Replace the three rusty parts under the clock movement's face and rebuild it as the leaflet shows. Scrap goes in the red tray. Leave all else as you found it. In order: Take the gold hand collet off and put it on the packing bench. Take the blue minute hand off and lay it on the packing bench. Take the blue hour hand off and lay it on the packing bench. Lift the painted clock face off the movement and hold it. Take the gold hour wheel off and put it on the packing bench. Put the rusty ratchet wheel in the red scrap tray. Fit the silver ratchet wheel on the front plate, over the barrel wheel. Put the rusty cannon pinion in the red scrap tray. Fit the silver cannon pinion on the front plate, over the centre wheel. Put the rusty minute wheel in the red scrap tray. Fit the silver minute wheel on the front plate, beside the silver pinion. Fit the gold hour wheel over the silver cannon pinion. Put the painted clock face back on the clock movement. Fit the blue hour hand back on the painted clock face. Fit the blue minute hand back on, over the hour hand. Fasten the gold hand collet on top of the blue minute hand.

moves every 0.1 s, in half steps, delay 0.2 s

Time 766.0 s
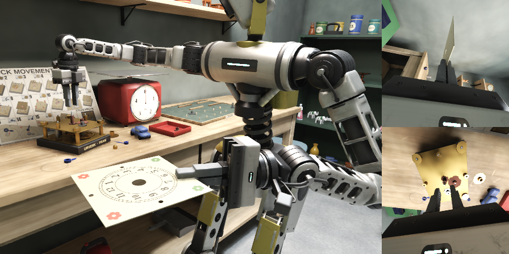C516 R391557505500600500539500592024e447510550 L496551354404500473500400500001e611574396

hold
hold
R500516500
R500532500
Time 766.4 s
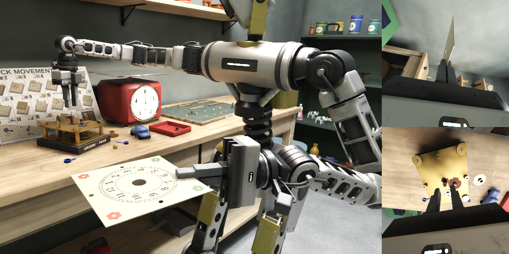C516 R391557505500600500539500592024e447510550 L496551354404500473500400500001e611574396

R500538500
R500538500
R500536500
R500532500
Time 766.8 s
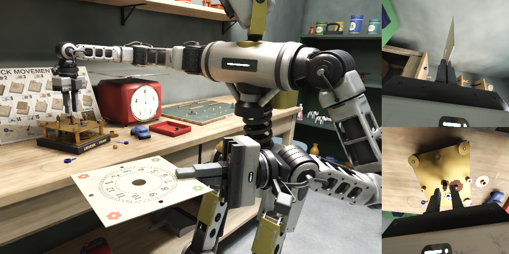C516 R391565505500600500539500592024e448511550 L496551354404500473500400500001e611574396

R500518498
hold
hold
R500500502
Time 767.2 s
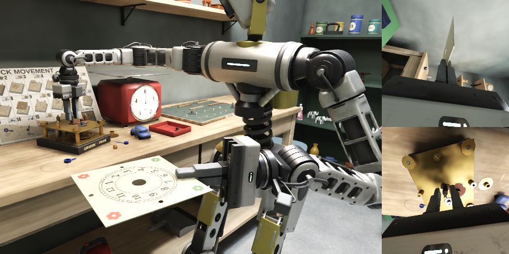C516 R391569505500600500539500592024e448511550 L496551354404500473500400500001e611574396

R500500502500500500476
hold
hold
hold
R500496500
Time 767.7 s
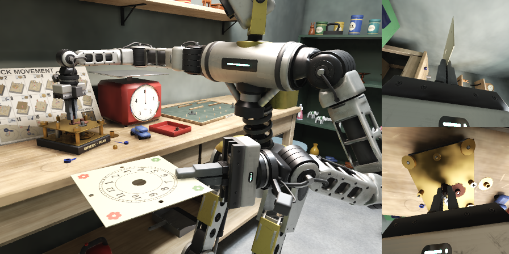C516 R391569505500600500539500592011e448511550 L496551354404500473500400500001e611574396

R500478500
R500458500
R500448500
R500444500
R500436500
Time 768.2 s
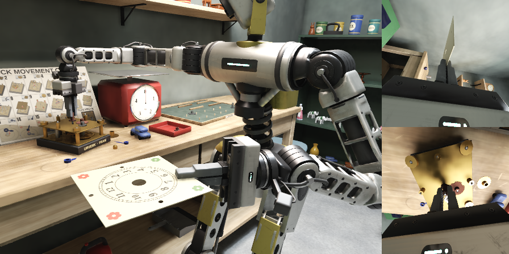C516 R391563505500600500539500592011e448511550 L496551354404500473500400500001e611574396

R503430493
R510436468
R518450441
R525486422
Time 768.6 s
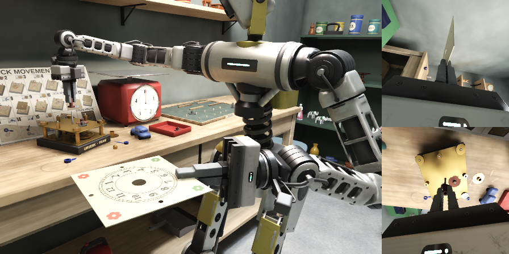C516 R392549504500600500539500592011e446510548 L496551354404500473500400500001e611574396

R530518413
R531534409e478492463
R529536407e476492459
R529534407e475494455
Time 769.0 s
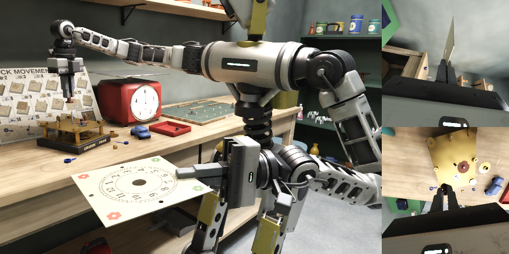C516 R397548487500600501539500592011e441508541 L496551354404500473500400500001e611574396

R531534409
R531534409
R529534409
R529534409
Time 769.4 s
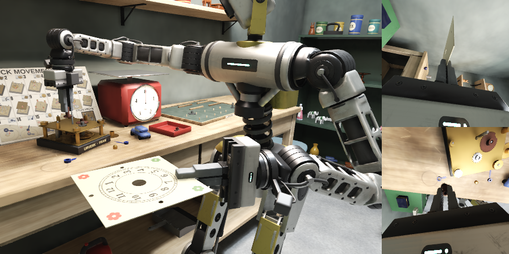C516 R404555467500600500539500592011e435508529 L496551354404500473500400500001e611574396

R529534409
R530534411
R527532417
R522526430
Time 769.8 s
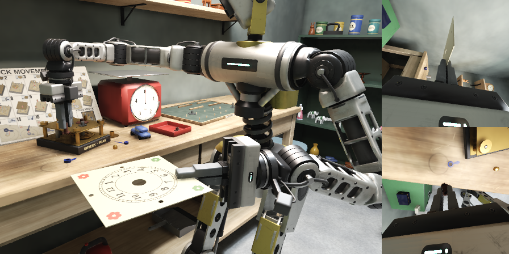C516 R410563447500600500539500592011e430509514 L496551354404500473500400500001e611574396

R517520449
R510510472
hold
hold
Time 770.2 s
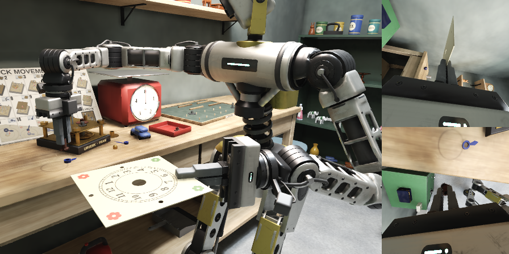C516 R415568433500600500539500592011e429511503 L496551354404500473500400500001e611574396

hold
hold
hold
B495500494
B487500484
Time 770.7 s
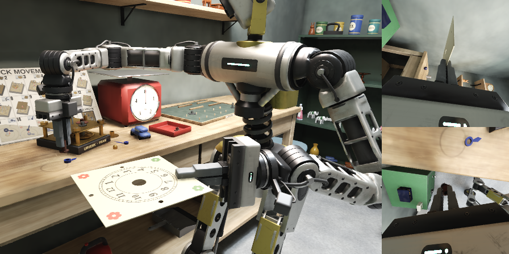C516 R415568433500600500539500592011e429511504 L496551354404500473500400500001e611574396

B477501471
R501498504 L501496504 B468501460
R501498504 B460502450
B453502442
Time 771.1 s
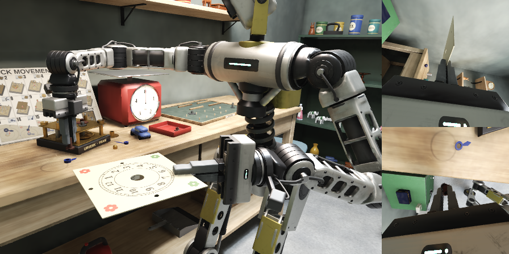C516 R418568450500600500546500589011e439511519 L493551364402500481500400500001e611574397

L501496504 B447503434
R501498502 B442504428
Re503490501 B439504424
B438504422
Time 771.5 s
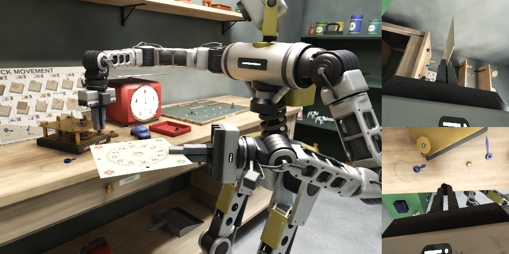C516 R434568491500600500562500578011e467511555 L490551393400500500500400500001e613575402

L500498500 B438505422
B439505424
B442504427
B446503432
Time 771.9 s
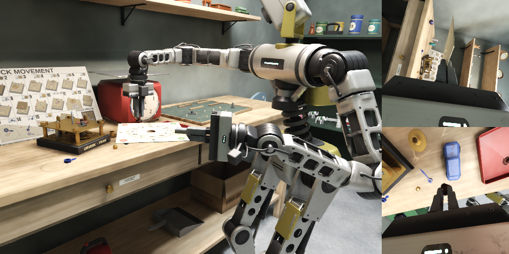C516 R458568530500600500577500564011e510510590 L493551423402500520500400500001e616575407

B452503439
B458502447
R500500497 L500500497 B466502457
B474501468
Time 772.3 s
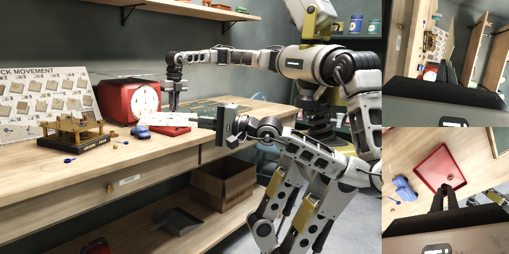C516 R489568562500600500588500548011e549510610 L502551450408500539500400500001e619575411

R497500497 L500500497 B484500480
B493500491
R497502498 L500498497
hold
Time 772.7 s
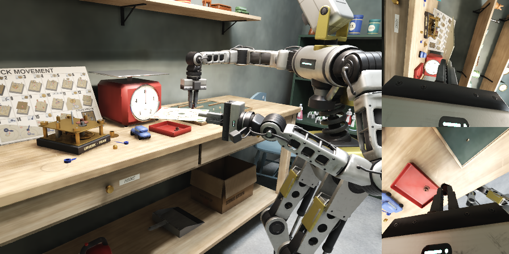C516 R505568574500600500592500540011e564510615 L508551461412500547500400500001e621575411

L500498500
hold
hold
hold
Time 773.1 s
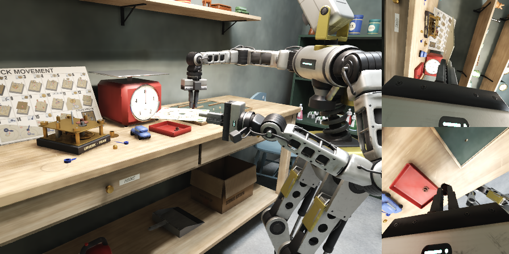C516 R504568573500600500592500540011e563510614 L508551460412500547500400500001e621574411

R477498477
R450496453
R429494434
R423494429
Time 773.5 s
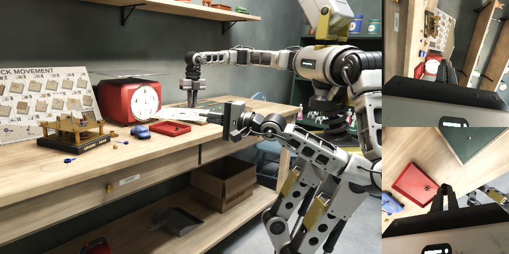C516 R499568569500600500592500540011e559510609 L508551460412500547500400500001e621574411

R426502429
R433514437
R452532457
R474544477
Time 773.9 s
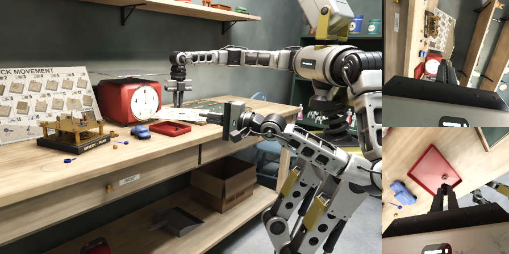C516 R484569554501600500592499540011e546511588 L508551460412500547500400500001e621574411

R491542493 L502498501
R498530499
R502516501
hold
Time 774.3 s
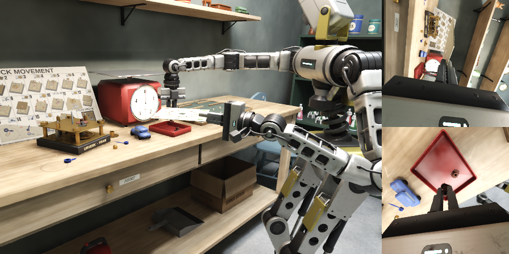C516 R480577551500600500592500540011e545515583 L508551460412500547500400500001e621574411

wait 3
L500498500
R497498500
hold
hold
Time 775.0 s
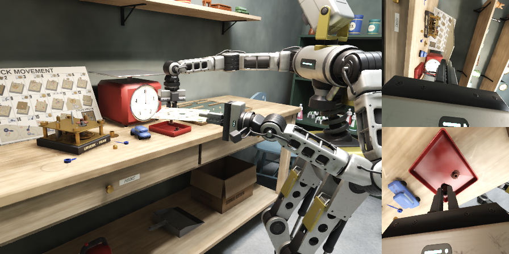C516 R480577551500600500592500540011e545515583 L508551460412500547500400500001e621574411

R500500500
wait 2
R503516492
R506530487
R504536488
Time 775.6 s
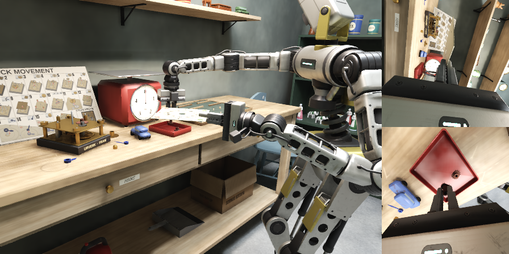C516 R480578551500600500592500540011e544516582 L508551460412500547500400500001e621574411

R501532496
R501528498
R500522500
R500512500
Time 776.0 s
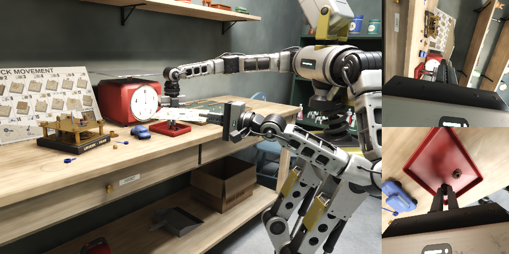C516 R481585549500600500592500540011e544519581 L508551460412500547500400500001e621574411

hold
R500500500
hold
R500500500500500500513
hold
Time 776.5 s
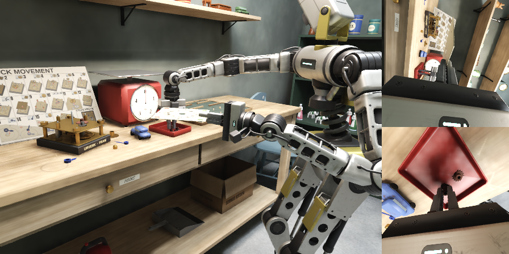C516 R481587549500600500592500540011e544520580 L508551460412500547500400500001e621574411

hold
hold
R500496500
R500476500
R502454501
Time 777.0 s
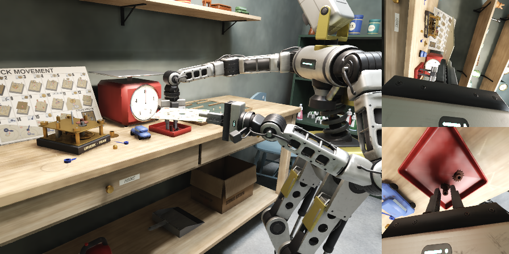C516 R481587549500600500592500540024e544520580 L508551460412500547500400500001e621574411

R507440511
R516440522
R530452546
R544470570
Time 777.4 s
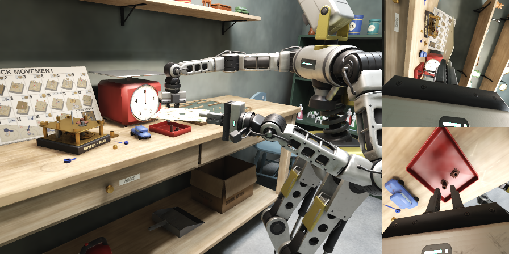C516 R482576551500600500592500540024e545514585 L508551460412500547500400500001e621574411

R553484585
R558494589
R558496591
R558498591
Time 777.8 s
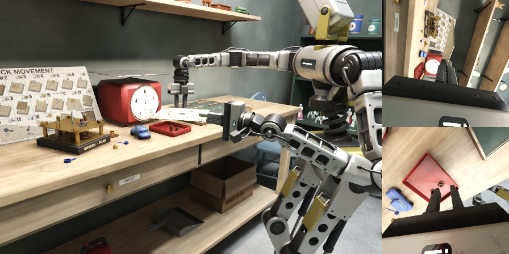C516 R493572568499600500592500540024e555512604 L508551460412500547500400500001e621574411

R558498591
R558498591
R558498591e572492557
R558498591
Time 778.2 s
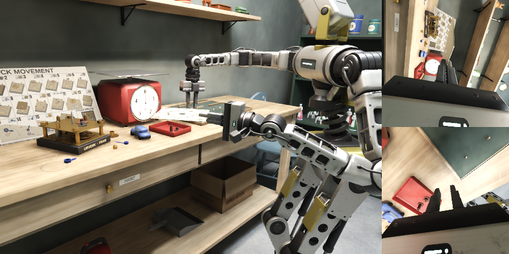C516 R505571588499600500592500540024e570512620 L508551460412500547500400500001e621574411

R559496590
R561498591
R558498591
R558498591
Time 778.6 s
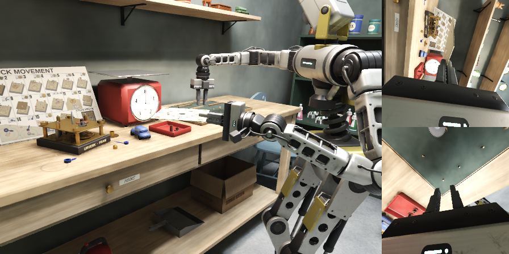C516 R518570608500600500592500540024e587511630 L508551460412500547500400500001e621574411

R558498591
R558498591
R558498591
R558498591
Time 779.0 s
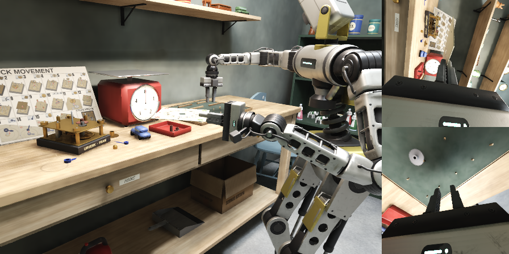C516 R531570627500600500592500540024e602511635 L508551460412500547500400500001e621574411

R558498591
R558498591e549504503
R558496591e543506501
R558496591e536504500
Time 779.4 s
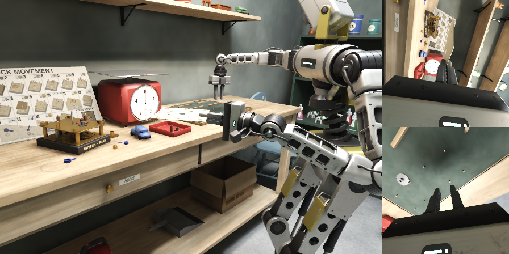C516 R543570647500600500592500540024e614511636 L508551460412500547500400500001e621574411

R558496591e528500499
R558498591e520500498
R558498591e513500500
R558502589e504500501
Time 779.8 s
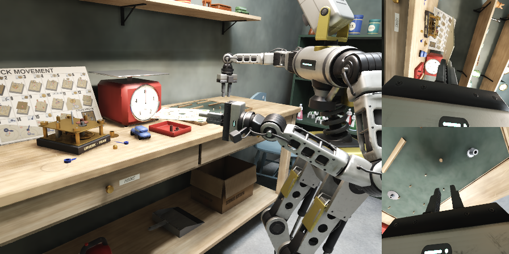C516 R556569667500600500592500540024e621511636 L508551460412500547500400500001e620575411

R553512582e494500501
R544524570e487502500
R528540545
R514546524
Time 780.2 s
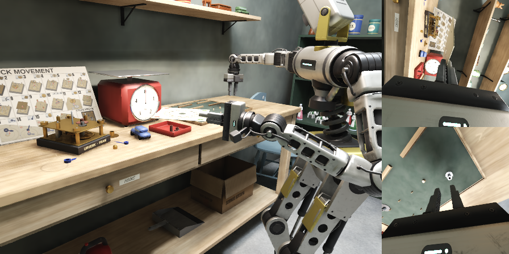C516 R567571685500600500592500540024e620512636 L508551460412500547500400500001e620575411

R505530509
hold
R500500500
hold
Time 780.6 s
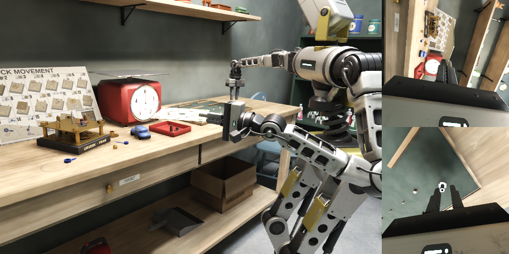C516 R569578688500600500592500540024e618512636 L508551460412500547500400500001e620575411

hold
R495502491
R491504483
R491516485
R495530493
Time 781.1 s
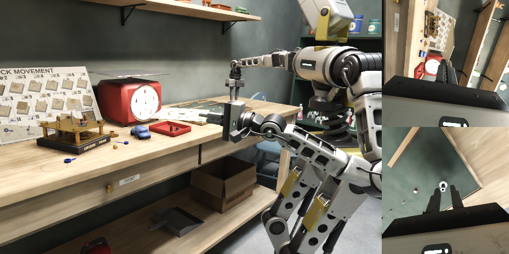C516 R568578686500600500592500540024e619512636 L508551460412500547500400500001e620575411

R497536498
R498530499
R501516498
hold
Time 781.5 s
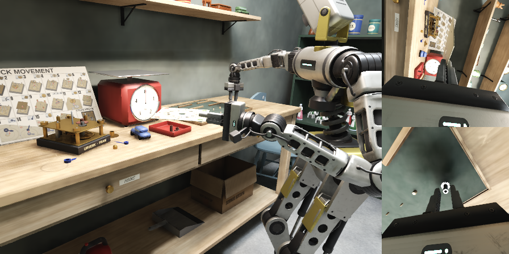C516 R567585685500600500592500540024e617512636 L508551460412500547500400500001e620575411

R500500500
hold
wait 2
R502500501500500500476
hold
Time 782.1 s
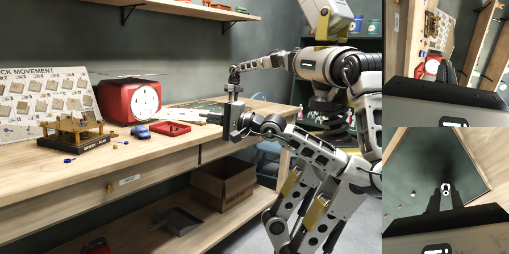C516 R567585685500600500592500540024e617512636 L508551460412500547500400500001e620575411

hold
hold
R498488499
R500464497
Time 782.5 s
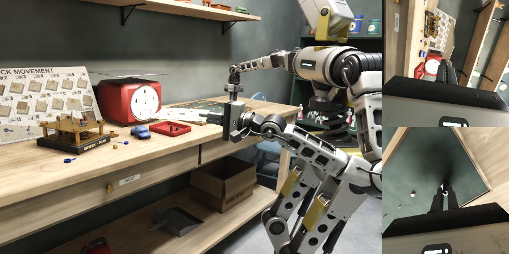C516 R567585685500600500592500540011e617512636 L508551460412500547500400500001e620575411

R502444491
R502436481
R502438461e538504497 Le500498500
R502444436
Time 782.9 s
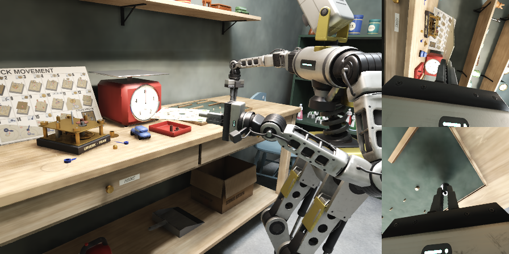C516 R567575683500600500592500540011e621511636 L508551460412500547500400500001e620575411

R503452416
R505460402
R505464397e543504491 Le501498498
R504464394e536508490
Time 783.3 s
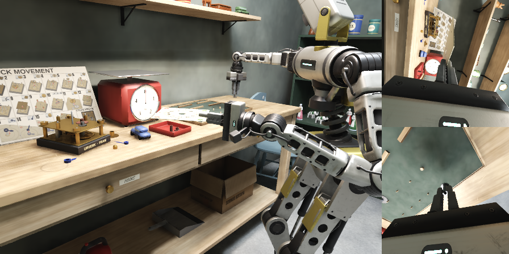C516 R568563663500600501592500540011e633511634 L508551460412500547500400500001e620575411

R503466396e526504493
R503466398e517500495
R503470408e510500497
R502476426e504502498
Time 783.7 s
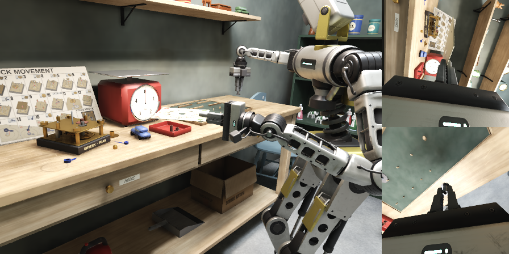C516 R569556644500600501592500540011e639512632 L508551460412500547500400500001e621574411

R503486451
R502494478
hold
hold
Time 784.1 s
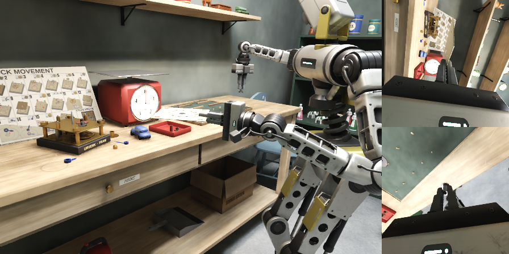C516 R569553633500600501592500540011e640513632 L508551460412500547500400500001e621574411

hold
B503500503
B509500511
B518500523
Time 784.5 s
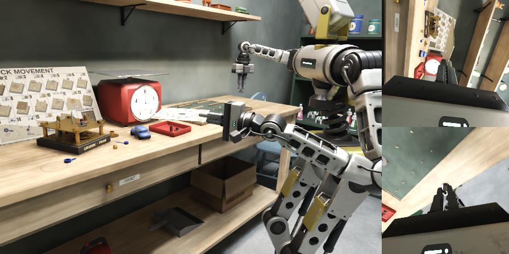C516 R569553633500600500592500540011e639513632 L508551460412500547500400500001e621574411

R496500499 B527501535
R494500498 L498500499 B536502546
B544502555
B550503563
